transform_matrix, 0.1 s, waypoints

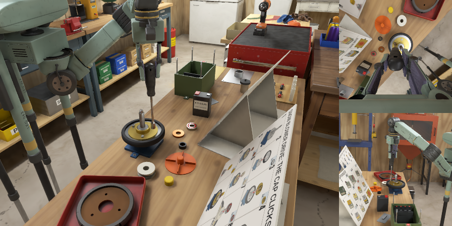R 645 -142 293, -1 -2 -100, -92 -38 1, 31. Base. Camera 856 -794 570, -20 83 -53, 98 22 -2
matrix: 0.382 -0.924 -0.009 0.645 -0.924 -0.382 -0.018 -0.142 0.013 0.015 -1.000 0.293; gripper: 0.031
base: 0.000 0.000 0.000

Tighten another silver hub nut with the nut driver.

matrix: 0.771 -0.637 0.001 0.647 -0.637 -0.771 -0.020 -0.131 0.013 0.015 -1.000 0.293; gripper: 0.022
